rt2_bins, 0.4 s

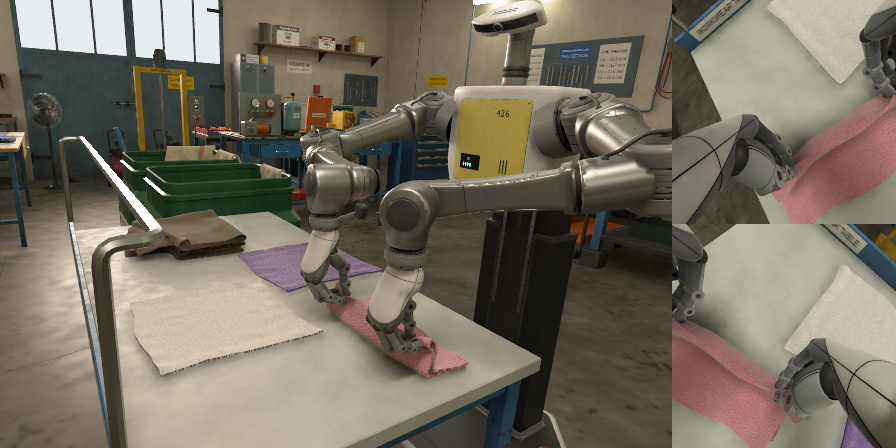R 592 59 861, -62 0 -78, 78 0 -62, 0, tips 18 48 132, 24 63 135, 6 62 134, -11 58 131. L 592 257 862, -61 -1 -79, -79 0 61, 0, tips 18 -48 132, 27 -61 135, 7 -60 135, -11 -55 132. Base. Camera 1075 747 1236, -53 -80 -26, -84 54 4

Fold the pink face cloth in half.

0 147 126 114 129 144 129 255 128 128 128 128 128 128 128 128 128 128 128 128 147 127 113 128 146 128 255 128 128 128 128 128 128 128 128 128 128 128 128 128 128 128
